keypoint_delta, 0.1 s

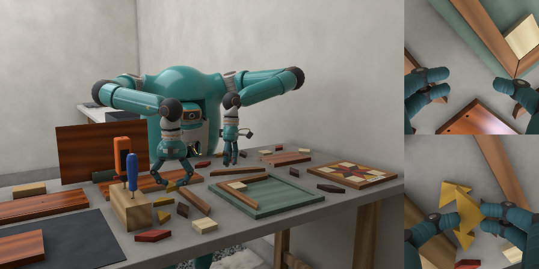R -95 366 960, 0 100 -2, 100 0 -3, 23, tips 0 -22 130, 12 18 131, -12 18 131. L 94 368 1168, -6 98 -16, -28 -17 -94, 52, tips 0 35 132, 12 -34 133, -12 -34 133. Base. Camera 432, 0 21 98, 100 1 0

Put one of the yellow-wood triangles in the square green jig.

R500500500515499500485499501t500514493i500489495m500489495 L500500500499499496502501504t500500500i500500500m500500500 B500496516
